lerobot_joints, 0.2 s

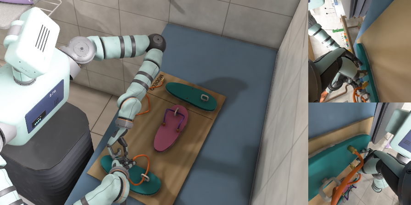R joints 65 41 -47 102 131 -78 -116, 459 33 859, 30 82 -49, -95 19 -26, 0, tips 14 35 106, 13 50 106, 5 37 58. L joints 73 69 -77 137 53 -25 -31, 409 36 836, 65 -41 -64, 53 84 0, 9, tips 13 -24 104, 13 -55 105, 5 -36 63. Torso joints 153. Base. Camera 768 -414 1874, -29 56 -78, 87 49 3
{"right_j1.pos": 65.3, "right_j2.pos": 40.8, "right_j3.pos": -47.1, "right_j4.pos": 102.3, "right_j5.pos": 131.2, "right_j6.pos": -77.8, "right_j7.pos": -116.1, "right_grip.pos": 0, "right_thumb_x.pos": 13.7, "right_thumb_y.pos": 35.5, "right_thumb_z.pos": 105.8, "right_index_x.pos": 13.0, "right_index_y.pos": 49.8, "right_index_z.pos": 106.3, "right_middle_x.pos": 5.2, "right_middle_y.pos": 36.7, "right_middle_z.pos": 58.3, "left_j1.pos": 72.8, "left_j2.pos": 68.6, "left_j3.pos": -77.2, "left_j4.pos": 136.5, "left_j5.pos": 53.0, "left_j6.pos": -24.7, "left_j7.pos": -31.2, "left_grip.pos": 12, "left_thumb_x.pos": 13.1, "left_thumb_y.pos": -23.6, "left_thumb_z.pos": 104.4, "left_index_x.pos": 12.7, "left_index_y.pos": -54.8, "left_index_z.pos": 104.7, "left_middle_x.pos": 5.1, "left_middle_y.pos": -36.4, "left_middle_z.pos": 62.6, "t1.pos": 153.1, "forward.pos": 0.0, "left.pos": 0.0, "turn_left.pos": 0.0}

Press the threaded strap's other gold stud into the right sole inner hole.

{"right_j1.pos": 67.9, "right_j2.pos": 40.7, "right_j3.pos": -48.9, "right_j4.pos": 99.5, "right_j5.pos": 135.9, "right_j6.pos": -80.6, "right_j7.pos": -112.5, "right_grip.pos": 0, "right_thumb_x.pos": 13.4, "right_thumb_y.pos": 49.1, "right_thumb_z.pos": 101.8, "right_index_x.pos": 14.9, "right_index_y.pos": 37.8, "right_index_z.pos": 102.5, "right_middle_x.pos": 5.2, "right_middle_y.pos": 36.7, "right_middle_z.pos": 58.6, "left_j1.pos": 72.8, "left_j2.pos": 68.6, "left_j3.pos": -77.2, "left_j4.pos": 136.5, "left_j5.pos": 53.0, "left_j6.pos": -24.7, "left_j7.pos": -31.2, "left_grip.pos": 12, "left_thumb_x.pos": 12.9, "left_thumb_y.pos": -23.7, "left_thumb_z.pos": 104.3, "left_index_x.pos": 12.7, "left_index_y.pos": -54.9, "left_index_z.pos": 105.7, "left_middle_x.pos": 5.2, "left_middle_y.pos": -36.1, "left_middle_z.pos": 62.1, "t1.pos": 153.0, "forward.pos": 0.0, "left.pos": 0.0, "turn_left.pos": 0.0}
